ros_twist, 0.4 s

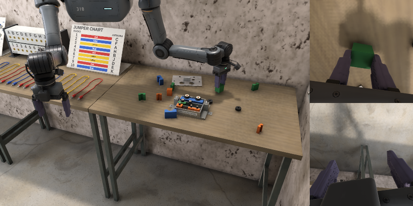R 565 -81 212, 0 0 -100, 0 -100 0, 94. L 53 642 59, 0 0 -100, 67 -74 0, 38. Base. Camera 1354 364 775, -84 -6 -55, -6 100 -3

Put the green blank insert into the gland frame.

right_twist: {linear: {x: 0.000, y: 0.000, z: 0.000}, angular: {x: 0.00, y: 0.00, z: 0.00}}
right_gripper: {position: 0.094}
left_twist: {linear: {x: 0.139, y: -0.098, z: 0.123}, angular: {x: 0.05, y: -0.07, z: -0.72}}
left_gripper: {position: 0.029}
cmd_vel: {linear: {x: 0.000, y: 0.000}, angular: {z: 0.000}}
